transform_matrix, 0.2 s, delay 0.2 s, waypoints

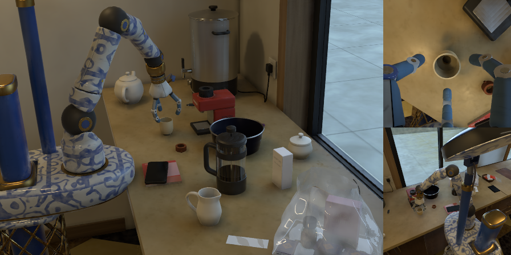R 400 318 96, 14 12 -98, 24 -97 -8, 84, tips 0 -50 147, 43 25 147, -43 25 147. Base. Camera 75 -1604 877, 20 89 -40, 97 -23 -4
matrix: 0.961 0.240 0.141 0.400 0.224 -0.967 0.118 0.318 0.165 -0.082 -0.983 0.096; gripper: 0.084; thumb: 0.000 -0.050 0.147; index: 0.043 0.025 0.147; middle: -0.043 0.025 0.147
base: 0.000 0.000 0.000

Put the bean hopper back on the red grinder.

matrix: 0.961 0.234 0.147 0.401 0.216 -0.968 0.127 0.318 0.172 -0.091 -0.981 0.074; gripper: 0.070; thumb: 0.000 -0.046 0.146; index: 0.038 0.022 0.146; middle: -0.037 0.022 0.146
